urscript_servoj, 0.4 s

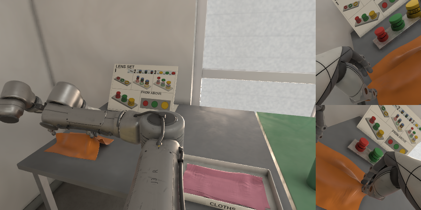R joints 94 7 -71 87 53 -93 91, 610 234 943, 0 -1 -100, 100 9 0, 0, tips 17 43 134, 26 56 135, 6 55 135, -11 46 62. L joints 74 97 -80 126 61 -54 66, 600 418 933, 1 0 -100, -100 -9 -1, 40, tips 14 -23 134, 26 -78 135, 7 -79 136, -11 -43 71. Torso joints 590. Base. Camera 135 -263 1338, 84 36 -40, 39 -92 -2
servoj([1.6358, 0.1270, -1.2467, 1.5250, 0.9331, -1.6168, 1.5964]) # right
rq_move(255) # right
set_thumb([0.017, 0.043, 0.134]) # right
set_index([0.026, 0.056, 0.135]) # right
set_middle([0.006, 0.055, 0.135]) # right
set_ring([-0.011, 0.046, 0.062]) # right
servoj([1.2979, 1.6857, -1.3885, 2.2027, 1.0730, -0.9485, 1.1500]) # left
rq_move(158) # left
set_thumb([0.014, -0.023, 0.134]) # left
set_index([0.026, -0.078, 0.135]) # left
set_middle([0.007, -0.079, 0.136]) # left
set_ring([-0.011, -0.043, 0.071]) # left
set_torso([0.590])
set_base([0.000, 0.000, 0.0000])

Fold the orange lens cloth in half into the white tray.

set_thumb([0.017, 0.049, 0.132]) # right
set_index([0.024, 0.051, 0.134]) # right
set_middle([0.007, 0.054, 0.133]) # right
set_ring([-0.011, 0.045, 0.063]) # right
servoj([1.2538, 1.6742, -1.4009, 2.2021, 1.0112, -0.9194, 1.1855]) # left
rq_move(157) # left
set_thumb([0.014, -0.023, 0.135]) # left
set_middle([0.007, -0.078, 0.135]) # left
set_base([0.000, 0.000, -0.0002])
